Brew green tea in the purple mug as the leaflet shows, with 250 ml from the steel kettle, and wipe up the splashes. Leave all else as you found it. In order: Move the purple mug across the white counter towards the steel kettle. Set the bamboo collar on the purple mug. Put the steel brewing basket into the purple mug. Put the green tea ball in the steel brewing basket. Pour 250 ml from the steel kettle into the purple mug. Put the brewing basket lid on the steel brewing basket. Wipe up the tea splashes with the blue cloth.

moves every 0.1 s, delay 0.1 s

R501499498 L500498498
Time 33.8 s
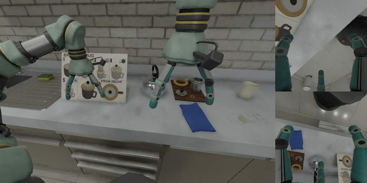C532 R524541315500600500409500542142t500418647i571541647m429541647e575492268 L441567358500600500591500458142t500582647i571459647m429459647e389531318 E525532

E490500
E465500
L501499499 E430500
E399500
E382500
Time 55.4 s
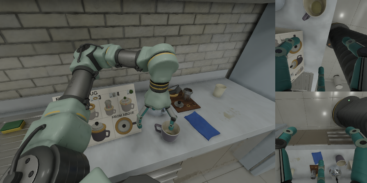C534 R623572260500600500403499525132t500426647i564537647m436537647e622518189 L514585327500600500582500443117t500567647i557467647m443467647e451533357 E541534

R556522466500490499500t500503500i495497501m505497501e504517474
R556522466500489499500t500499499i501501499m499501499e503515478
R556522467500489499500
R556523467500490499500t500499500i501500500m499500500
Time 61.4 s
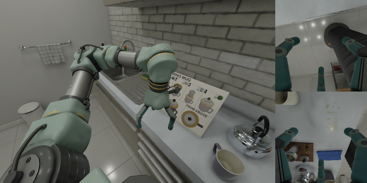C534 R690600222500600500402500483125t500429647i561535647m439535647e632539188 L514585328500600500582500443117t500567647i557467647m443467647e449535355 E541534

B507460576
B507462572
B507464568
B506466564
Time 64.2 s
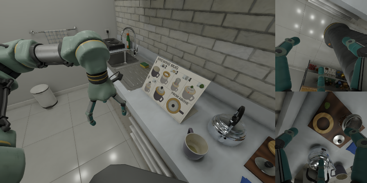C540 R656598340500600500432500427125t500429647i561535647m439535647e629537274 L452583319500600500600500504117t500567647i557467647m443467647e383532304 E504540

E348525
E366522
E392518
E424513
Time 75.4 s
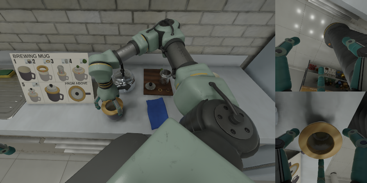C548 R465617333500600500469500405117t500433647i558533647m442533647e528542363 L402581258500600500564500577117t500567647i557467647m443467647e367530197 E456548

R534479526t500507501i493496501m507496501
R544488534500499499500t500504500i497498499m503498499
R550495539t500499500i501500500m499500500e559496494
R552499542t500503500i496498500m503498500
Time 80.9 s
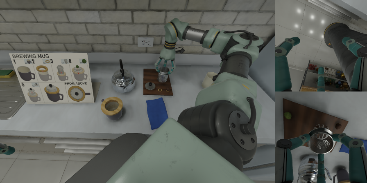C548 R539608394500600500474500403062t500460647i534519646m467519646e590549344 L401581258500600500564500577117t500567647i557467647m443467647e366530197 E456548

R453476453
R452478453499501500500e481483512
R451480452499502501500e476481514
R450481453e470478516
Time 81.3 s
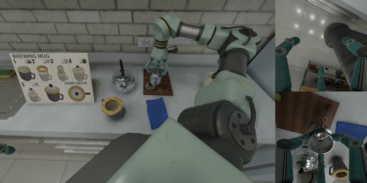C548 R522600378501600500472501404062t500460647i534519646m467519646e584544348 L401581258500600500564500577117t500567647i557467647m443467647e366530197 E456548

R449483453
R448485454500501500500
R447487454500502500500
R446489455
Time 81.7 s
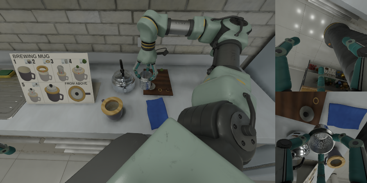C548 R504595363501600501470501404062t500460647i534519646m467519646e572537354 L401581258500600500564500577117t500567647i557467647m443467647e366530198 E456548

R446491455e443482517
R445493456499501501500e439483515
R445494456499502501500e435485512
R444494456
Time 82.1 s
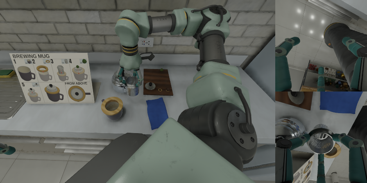C548 R489592350501600501469501405062t500460647i534519646m467519646e558532358 L401581258500600500564500577117t500567647i557467647m443467647e366530197 E456548

R444495456
R447496459500501501500
R462497471
R480498484
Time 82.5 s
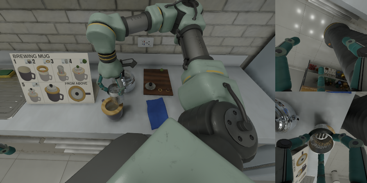C548 R470591336500600500467501405062t500460647i534519646m467519646e535529361 L402581258500600500564500577117t500567647i557467647m443467647e366530197 E456548

R495498494
hold
R503498499499500500500
R502499500
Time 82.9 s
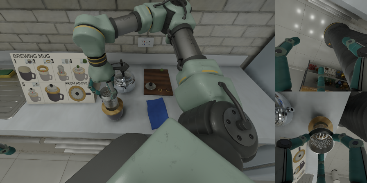C548 R465591332500600500467500406062t500460647i534519646m467519646e529528361 L402581258500600500564500577117t500567647i557467647m443467647e367530197 E456548

hold
Rt500513496i484489495m516492495
R500506500
R501520500
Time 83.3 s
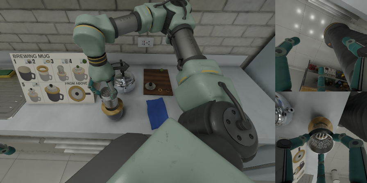C548 R465591332500600500467500406062t500461647i534519646m467519646e529528361 L402581258500600500564500577117t500567647i557467647m443467647e367530197 E456548

R501533501
R501541500
R501542500
R501540499
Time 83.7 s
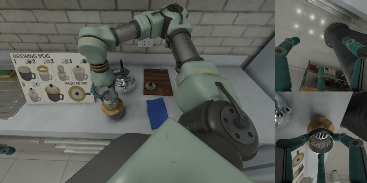C548 R464602333500600500467500406062t500461646i534519646m467520646e528536362 L402581258500600500564500577117t500567647i557467647m443467647e366530197 E456548

R501534499
R501525499e495513501
R501515499
hold
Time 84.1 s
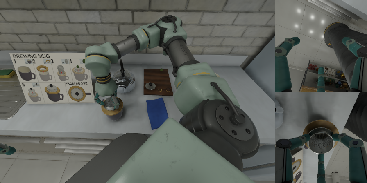C548 R465613333500600500467500406062t500461646i534519646m467520646e527542363 L402581258500600500564500577117t500567647i557467647m443467647e367530197 E456548

R501501499
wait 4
R501499500
Ri483490495m515491496
hold
hold
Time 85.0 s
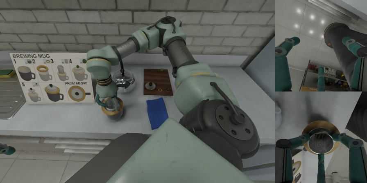C548 R465614333500600500467500406062t500461646i534519646m467519646e527542363 L402581258500600500564500577117t500567647i557467647m443467647e367530197 E456548

Rt500510498i487493496m511493497
Rt500503499i496497499m504498499
Rt500499500i501500500m500501500
Rt500498500i502501500m499501500
Rt500497500i503501500m497501500
Rt500496500i503502500m497502500
Rt500496500i504502500m495502500
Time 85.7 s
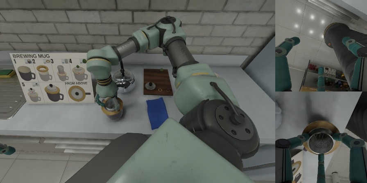C548 R465614333500600500467500406069t500456646i537521647m464521646e527542363 L402581258500600500564500577117t500567647i557467647m443467647e367530197 E456548

hold
Ri501501500
hold
R501498499
R501497499
R502494500
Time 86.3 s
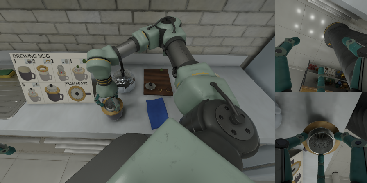C548 R465614333500600500467500406075t500454646i540523647m460523646e527542363 L402581258500600500564500577117t500567647i557467647m443467647e367530197 E456548

R507484506501500500500
R513475514m501500500
R523473525502501500500t500504500i494497500m505497500
R532479535502501500500t500503500i497499500m503499500
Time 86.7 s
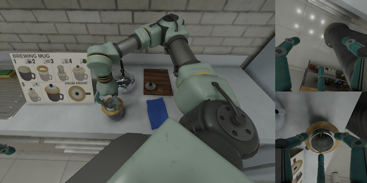C548 R467609336500600501467501406075t500454646i539522647m461523646e533538363 L402581258500600500564500577117t500567647i557467647m443467647e367530197 E456548

R540487543503501500500t500503500i496498500m504498500
R543492547503500500500t500508499i491495498m509495498
R544494548503500500500t500501500i498498500m502499500
R544495549503500499500t500506500i493496499m507496499
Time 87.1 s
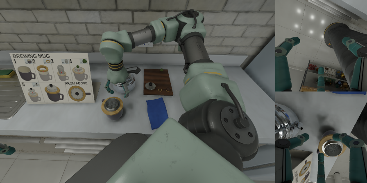C548 R478605348500600503466503406063t500459646i534520646m466520646e546537362 L402581258500600500564500577117t500567647i557467647m443467647e366530197 E456548

R544496549503500499500t500500501i502501501m498501501
R544497549504501499500t500502501i501501501m499500501e542502488
R545499549504501500500m498501501
R544500549504500500500i499500500
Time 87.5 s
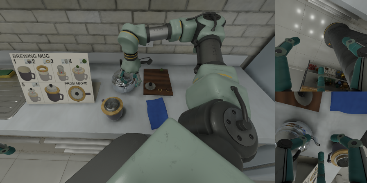C548 R494604367500600506466506406058t500462647i532518647m468518646e566538357 L401581258500600500564500577117t500567647i557467647m443467647e366530197 E456548

R544502549503500500500t500504499i494497499m505497499
R544503549503500499500t500503500i498498500m503499500
R544505549504501499500t500505499i496497499m505497499
R544506549t500502500i499499500m502499500
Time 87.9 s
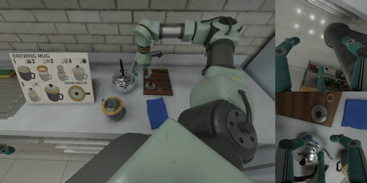C548 R507604382500600509466509406052t500465646i529517646m470517646e574541354 L401580258500600500564500577117t500567647i557467647m443467647e366530197 E456548

R544507549504500500500t500504499i495497499m504498499
R544509549504500500500t500502501i499500501m501499501
R543510548504500500500t500503499i496498499m504498499e505505498
R543511548504501499500t500501501i499500501m501499501e500501500
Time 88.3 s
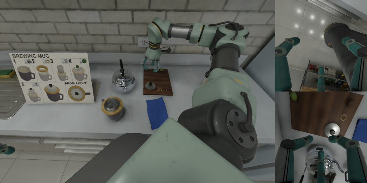C548 R523608401500599513465512407045t500470646i526515646m473515646e580545351 L401580258500600500564500577117t500567647i557467647m443467647e366530197 E456548

R543511548504501499500t500503499i495497499m504498499
R543512549t500502501i499499501m501499501
R543511549504500500500t500503499i496498499m504498499
R541511546504500500500t500499500i501500500m499500500
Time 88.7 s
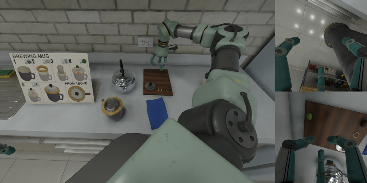C548 R538613418501599516465515408038t500472646i523513646m476514646e578546352 L401581258500600500564500577117t500567647i557467647m443467647e366530197 E456548

R529506532t500499500i501501500m499500500
R515502516t500499501m499501501
hold
Rt500501500
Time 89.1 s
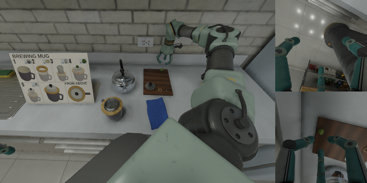C548 R547615428500598518465517408039t500472647i523514646m476514646e576547353 L401581258500600500564500577117t500567647i557467647m443467647e366530197 E456548

hold
hold
hold
hold
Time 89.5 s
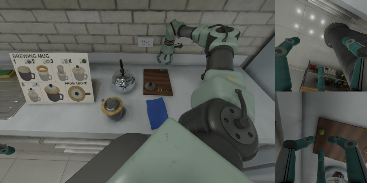C548 R547615428501598519465518408039t500473646i523514646m476514647e576547353 L401581258500600500564500577117t500567647i557467647m443467647e366530197 E456548

hold
R499498497
hold
hold
hold
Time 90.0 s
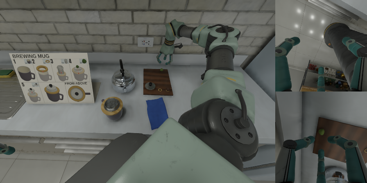C548 R547615428501598519465518408039t500473646i523514646m476514647e576547353 L401581258500600500564500577117t500567647i557467647m443467647e366530197 E456548

hold
R500517502
R500536506
R500550508
R500549508
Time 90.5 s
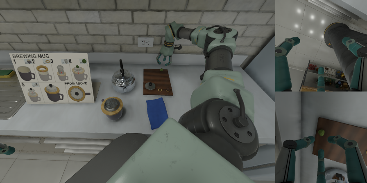C548 R547620429501598519465518408039t500473646i523514646m476514647e574548354 L401581258500600500564500577117t500567647i557467647m443467647e366530197 E456548

R500539506t500504499i496498499m505497498
R500528504t500502500i499499500m502499500
R501515501t500503499i497498499m504498499
Rt500499501i501500501m499501501
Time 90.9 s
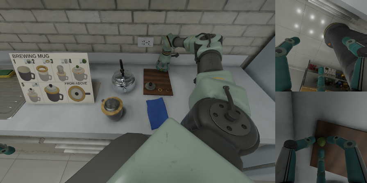C548 R547635432501598519465518408034t500475646i522513646m479512646e568555357 L401581258500600500564500577117t500567647i557467647m443467647e366530197 E456548

Rm499500501
Rt500503501i498499501m502498501
Rt500505500i497498500m504497500
Rt500506500i496498500m505497500
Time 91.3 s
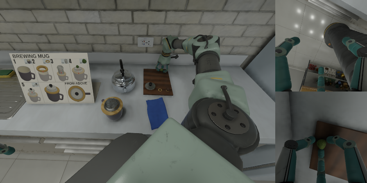C548 R547637432501598519465518408033t500475647i521512646m479512647e567556357 L401581258500600500564500577117t500567647i557467647m443467647e366530197 E456548

Rt500505500i496498500m505498500
Rt500504500i496498500
Rt500503499i497498499m504498498
Rt500506497i493496496m508495495
